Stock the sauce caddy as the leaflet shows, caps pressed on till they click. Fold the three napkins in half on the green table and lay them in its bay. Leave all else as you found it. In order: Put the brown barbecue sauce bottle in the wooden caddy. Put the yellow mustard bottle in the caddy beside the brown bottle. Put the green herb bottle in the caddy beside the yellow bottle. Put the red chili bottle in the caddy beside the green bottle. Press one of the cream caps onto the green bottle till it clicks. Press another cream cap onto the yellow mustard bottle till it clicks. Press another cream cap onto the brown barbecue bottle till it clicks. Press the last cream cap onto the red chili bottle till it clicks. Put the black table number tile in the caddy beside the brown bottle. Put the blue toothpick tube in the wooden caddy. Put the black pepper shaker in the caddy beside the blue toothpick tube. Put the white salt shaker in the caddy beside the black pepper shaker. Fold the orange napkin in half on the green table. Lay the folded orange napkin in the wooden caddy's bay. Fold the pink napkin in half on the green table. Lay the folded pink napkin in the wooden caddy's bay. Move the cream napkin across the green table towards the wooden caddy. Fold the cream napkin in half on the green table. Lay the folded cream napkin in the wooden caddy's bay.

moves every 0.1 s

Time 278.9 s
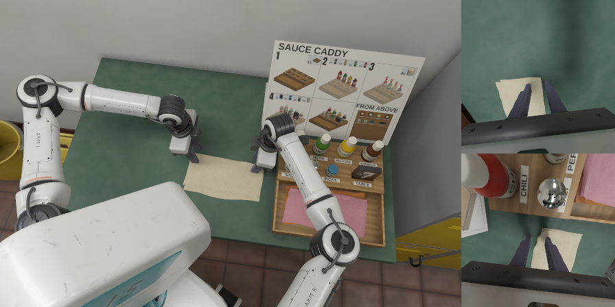C567 R520753348486599502484500401035e554685275 L473752355515599497515501599036e389673358

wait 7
L500502502
R500502501 L500503504
R500503501 L501505504
R500504501 L501505504
R501504501 L500505503
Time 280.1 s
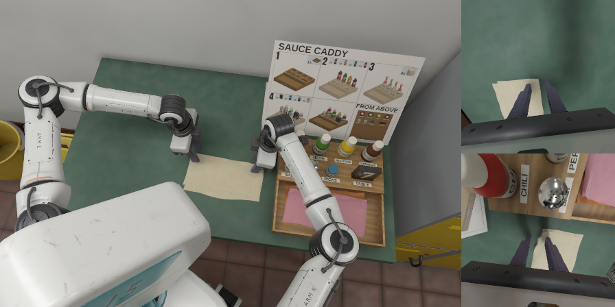C567 R520754348486599502484500401035e554686276 L473754357515599497515501599036e389674358

R500504500 L500505501
hold
hold
hold
R500501500 L500501500
R500503500 L500502500
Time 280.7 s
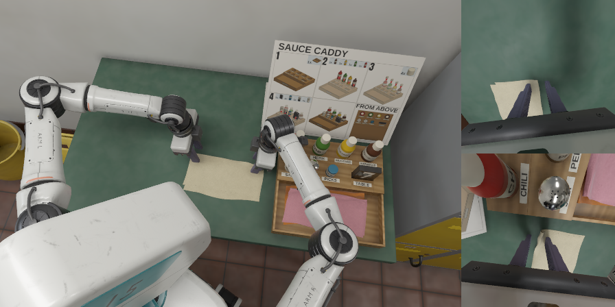C567 R520755348486599503484500401035e554686276 L474756357515599497515501599036e389674358

R500504500
R500504500 L500502500
L500503500
hold
hold
L500503500
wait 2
L500503499
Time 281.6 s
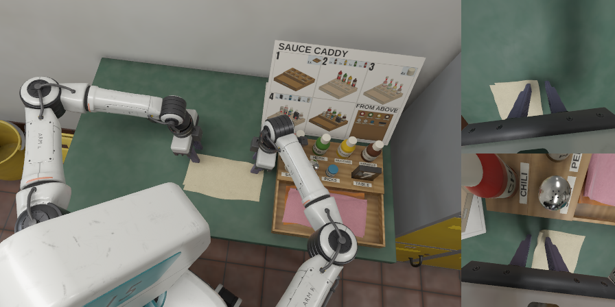C567 R520756348486599502484500401035e553686276 L474756357515599497515501599036e390675358

R499504499 L500502498
R499503497 L500502497
R499503496 L499503496
R499503496 L499503495
R500504496 L499502495
